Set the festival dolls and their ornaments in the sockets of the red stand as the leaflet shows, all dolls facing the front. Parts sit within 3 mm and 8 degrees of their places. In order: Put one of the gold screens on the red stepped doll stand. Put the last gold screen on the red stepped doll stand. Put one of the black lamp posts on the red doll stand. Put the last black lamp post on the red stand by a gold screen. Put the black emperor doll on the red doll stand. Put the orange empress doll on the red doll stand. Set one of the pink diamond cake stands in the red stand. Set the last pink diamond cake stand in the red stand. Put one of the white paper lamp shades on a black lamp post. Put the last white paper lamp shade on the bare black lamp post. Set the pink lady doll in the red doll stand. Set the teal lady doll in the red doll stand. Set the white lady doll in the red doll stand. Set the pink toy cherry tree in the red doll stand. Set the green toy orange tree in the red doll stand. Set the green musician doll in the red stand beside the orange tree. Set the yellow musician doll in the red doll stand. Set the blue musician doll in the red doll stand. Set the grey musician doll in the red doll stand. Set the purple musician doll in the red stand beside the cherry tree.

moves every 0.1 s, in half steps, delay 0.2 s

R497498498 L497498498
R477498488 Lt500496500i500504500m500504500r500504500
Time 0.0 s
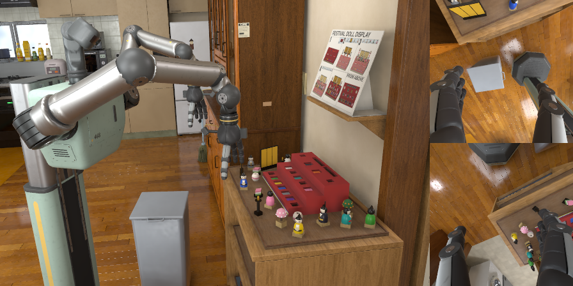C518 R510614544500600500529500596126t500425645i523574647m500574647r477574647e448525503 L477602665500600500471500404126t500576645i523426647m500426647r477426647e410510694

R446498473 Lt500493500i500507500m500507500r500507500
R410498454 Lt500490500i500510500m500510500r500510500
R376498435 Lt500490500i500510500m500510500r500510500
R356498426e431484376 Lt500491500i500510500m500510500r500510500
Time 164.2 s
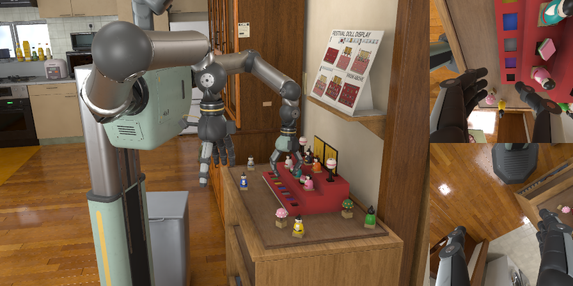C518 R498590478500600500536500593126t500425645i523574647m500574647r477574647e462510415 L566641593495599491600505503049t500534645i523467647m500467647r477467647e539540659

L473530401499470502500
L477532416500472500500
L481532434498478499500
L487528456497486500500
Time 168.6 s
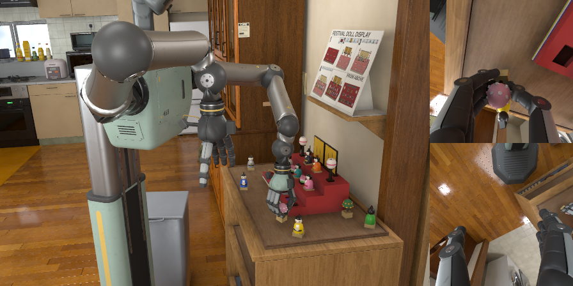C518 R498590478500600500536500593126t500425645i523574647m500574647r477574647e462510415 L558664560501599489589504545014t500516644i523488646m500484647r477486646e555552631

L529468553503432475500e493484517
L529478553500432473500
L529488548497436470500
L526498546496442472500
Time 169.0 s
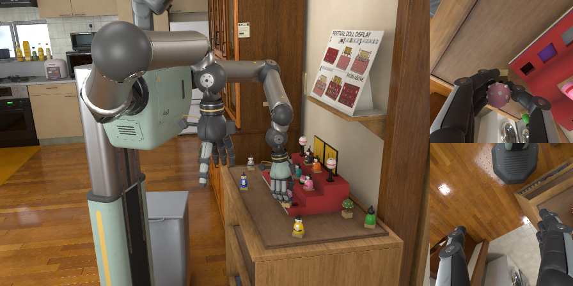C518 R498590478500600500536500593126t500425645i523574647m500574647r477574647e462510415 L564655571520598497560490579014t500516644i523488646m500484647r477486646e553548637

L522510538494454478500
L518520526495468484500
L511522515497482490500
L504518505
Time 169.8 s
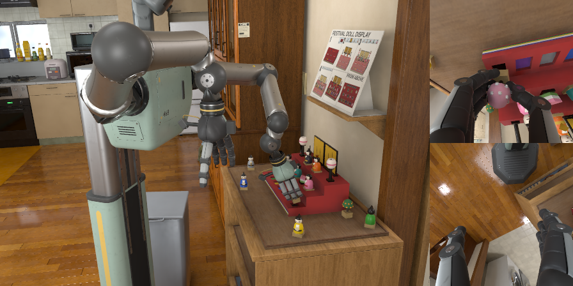C518 R498590478500600500536500593126t500425645i523574647m500574647r477574647e462510415 L573658582541591508510487599014t500516644i523488646m500484647r477486646e551553640

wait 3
L498500499500498497500
L495504496
L495508496
L497508498
L497508500
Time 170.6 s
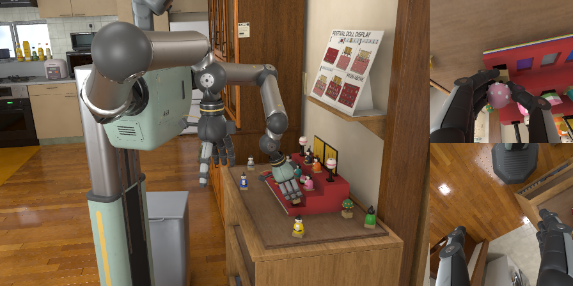C518 R498590478500600500536500593126t500425645i523574647m500574647r477574647e462510415 L572659582542590508510487599014t500516644i523488646m500484647r477486646e551554639

L496506499
L494502495t500498500m500508497
L493498493
L495498494
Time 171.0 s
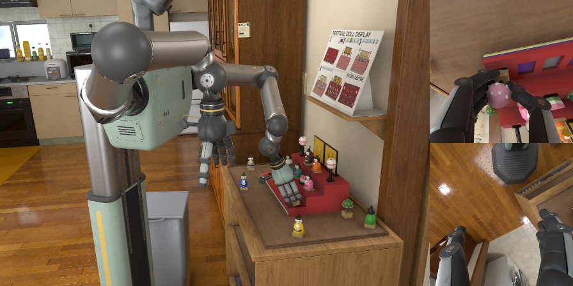C518 R498590478500600500536500593126t500425645i523574647m500574647r477574647e462510415 L572661582542590508510487599014t500516644i523488646m500484647r477486646e551555639

L497502500492500504500
L501504506485500511500e476488547
L504504508481500513500t500495499i500501500m500505498r500501500
L504504508479500515500
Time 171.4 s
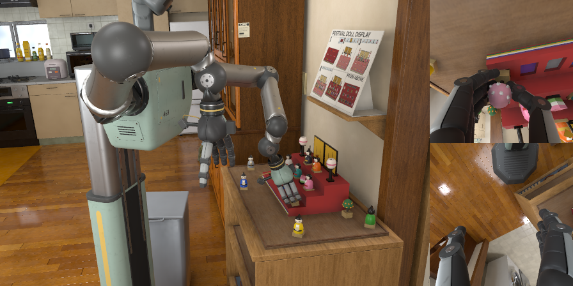C518 R498590477500600500536500593126t500425645i523574647m500574647r477574647e462510415 L571661581541591506510489599014t500517644i523488646m500485647r477486646e551555640

L504504508481500513500
L504504508483500513500
L504504505486500509500
hold
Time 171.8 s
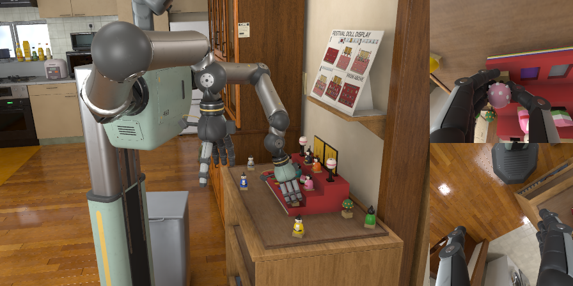C518 R498590478500600500536500593126t500425645i523574647m500574647r477574647e462510415 L572662582532595494510503599014t500516644i523489646m500484647r477487645e544553651

Lm500508497
hold
hold
Lt500498500m500504499
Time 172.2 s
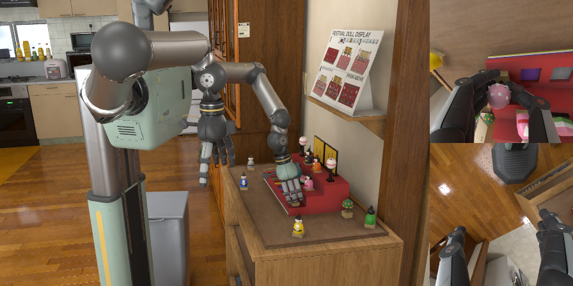C518 R498590478500600500536500593126t500425645i523574647m500574647r477574647e462510415 L573663583527595487509511599014t500515644i523489646m500484647r477487645e541553655

Lt500499500m500500501
L498498499t500501500i500499500m500499500r500499500
hold
Lt500502500i500498500m500499499r500498500
L497500500500500500500t500502500i500498500m500499500r500498500
Lt500506500i500494500m500495500r500495500
L497498500t500511501i500489501m500492500r500491501
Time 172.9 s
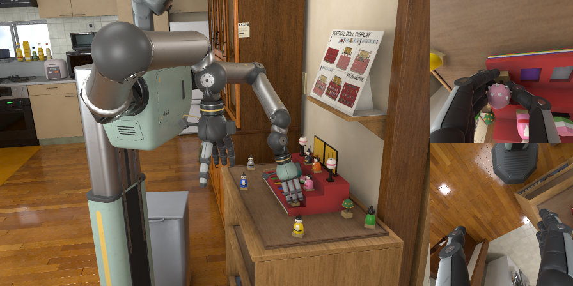C518 R498590478500600500536500593126t500425645i523574647m500574647r477574647e462510415 L573663583527595487509511599016t500516644i523488646m500482647r477486646e541553655

Lt500516500i500486501m500490500r500488501
L498496499t500511501i500488501r500489501
L498482499t500505500i500493500
L501464498499498502500
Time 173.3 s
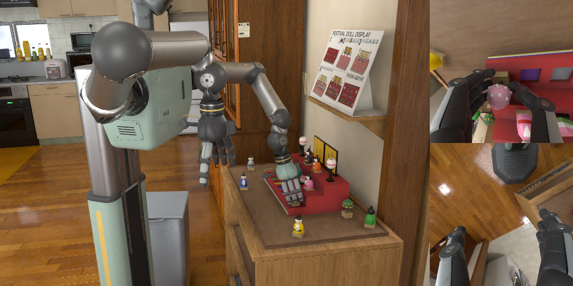C518 R498590478500600500536500593126t500425645i523574647m500574647r477574647e462510415 L573663583527595487509511599033t500526645i523478647m500475647r477478646e541553655

L515446496499482504500
L533434492500466507500i500499500
L553436484499448512500e537470455
L567450479498434513500t500502500i500498500m500498500r500498500e546474440
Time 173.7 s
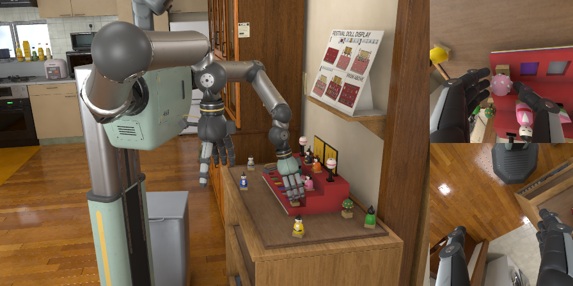C518 R498590478500600500536500593126t500425645i523574647m500574647r477574647e462510415 L575656583526596488504512599042t500531645i523471647m500471647r477471647e541550656

L572462478499428512500t500504500i500496500m500496500r500496500e547484428
L574472480502424511500e547490421
L575478478503422507500e546498410
L574486480504424505500e540502408
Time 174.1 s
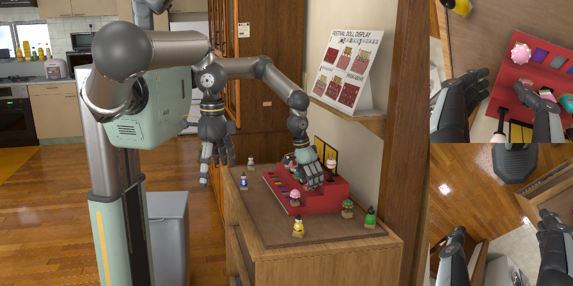C518 R498590478500600500536500593126t500425645i523574647m500574647r477574647e462510415 L588645579521598497458512590045t500532645i523469647m500469647r477469647e549545644

L573496481505424504500e535500400
L574504480507422500500e533500383
L572514478508428496500e525510377
L567524482508434496500e513524373
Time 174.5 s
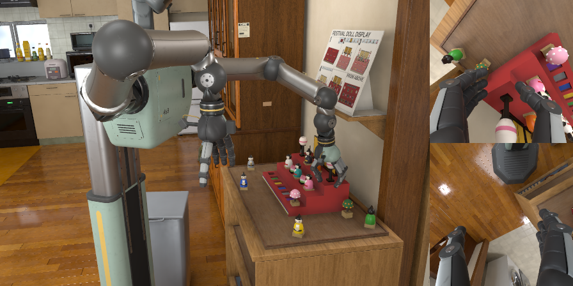C518 R498590478500600500536500593126t500425645i523574647m500574647r477574647e462510415 L605642575513599509414506551049t500534645i523467647m500467647r477467647e558544624

L547540490505452496500e503536394
L528548496504472495500e496544423
L512540501e496536455
L500528503501498498500e495526476
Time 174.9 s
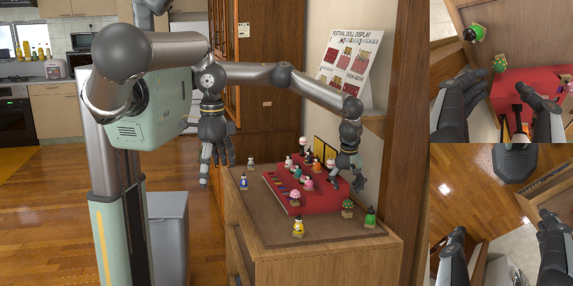C518 R498590477500600500536500593126t500425645i523574647m500574647r477574647e462510415 L618649570506598519400505506049t500534645i523467647m500467647r477467647e561549599

L498514503500500497500e498510489
Le499504494
hold
hold
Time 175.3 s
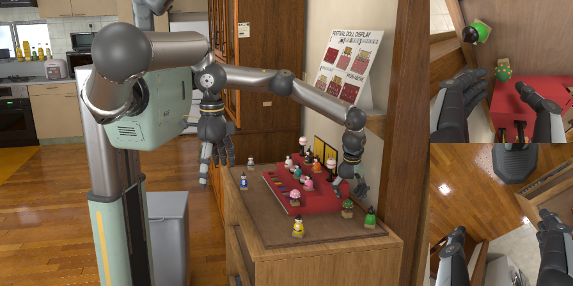C518 R498590478500600500536500593126t500425645i523574647m500574647r477574647e462510415 L620656570507598520400507500049t500534645i523467647m500467647r477467647e560554594

L499496502500500500500
hold
hold
hold
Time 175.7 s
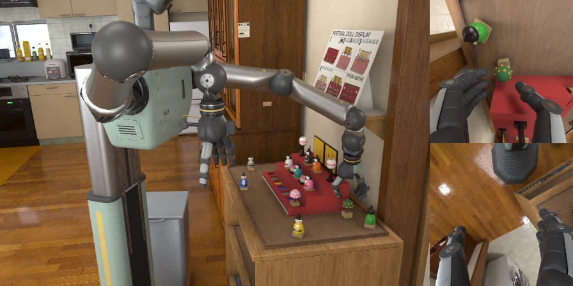C518 R498590478500600500536500593126t500425645i523574647m500574647r477574647e462510415 L620656571507598520400507500049t500534645i523467647m500467647r477467647e560554594

hold
L494512498
L492528497501502498500
L493540500
L494546501t500498500i500502500m500503500r500502500
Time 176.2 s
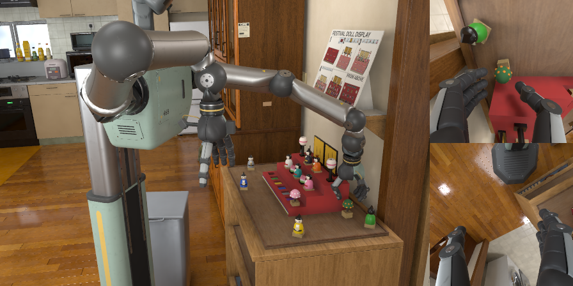C518 R498590478500600500536500593126t500425645i523574647m500574647r477574647e462510415 L620657570507598520400507500049t500534645i523467647m500467647r477467647e560554593

L497542500t500495500i500505500m500506500r500505500
L496532502t500492500i500508500m500509500r500509500
L496518502t500489500i500510500m500511500r500511500
Lt500488500i500511500m500511500r500511500
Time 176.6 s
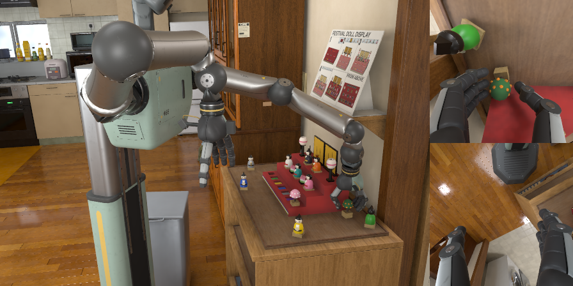C518 R498590477500600500536500593126t500425645i523574647m500574647r477574647e462510415 L620667570507598521400507501043t500532645i523470647m500471647r477470647e559561589

Lt500488500i500512500m500512500r500511500
L498498503t500493500i500505500m500506499r500505500
Lt500495500i500505500m500502499r500506500
Lt500498499i500501499m500503499r500501499
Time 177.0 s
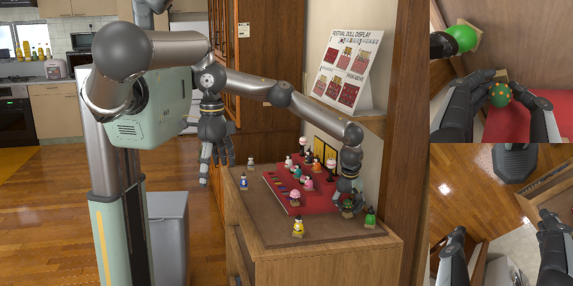C518 R498590478500600500536500593126t500425645i523574647m500574647r477574647e462510415 L619669570507598521400507501020t500521645i523481647m500482647r477482647e558563588

Lt500496498i500502499m500505499r500502499
Lt500495498i500502499m500506499r500502499
hold
Lt500495499i500502500
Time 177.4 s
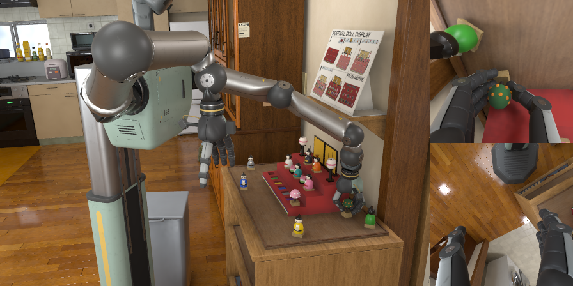C518 R498590477500600500536500593126t500425645i523574647m500574647r477574647e462510415 L620669570507598521400507501015t500517644i523486646m500485647r477486646e558563588

hold
Lm500506499r500502500
Lm500506498r500502499
hold
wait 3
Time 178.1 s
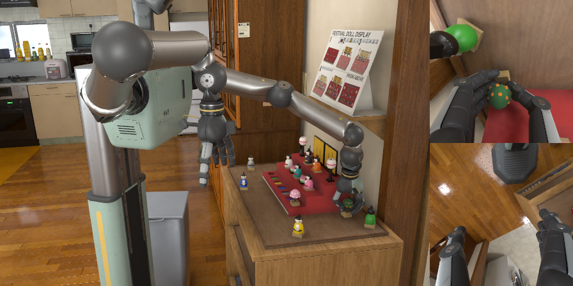C518 R498590478500600500536500593126t500425645i523574647m500574647r477574647e462510415 L620669570508598521400507501014t500516645i523488646m500485647r477487646e558563588

L494498501
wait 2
L496496502
hold
L496494502
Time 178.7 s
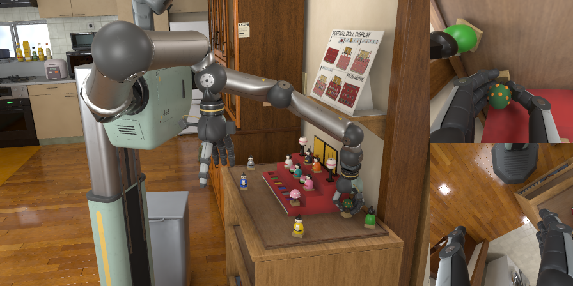C518 R498590478500600500536500593126t500425645i523574647m500574647r477574647e462510415 L619669570508598521400507501014t500516645i523488646m500485647r477487646e558563588

L494478501
L496456499
L495426494
L491402491
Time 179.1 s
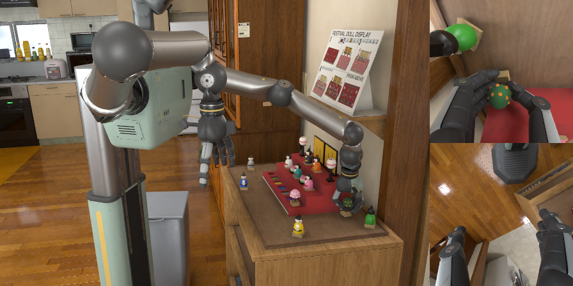C518 R498590477500600500536500593126t500425645i523574647m500574647r477574647e462510415 L619667570508597521400507501014t500516645i523488646m500485647r477487646e559562590

L488390489e509428521
L480394493500502503500e505422516
L455408504500508503500e500426544
L430426518500514500500e494430573
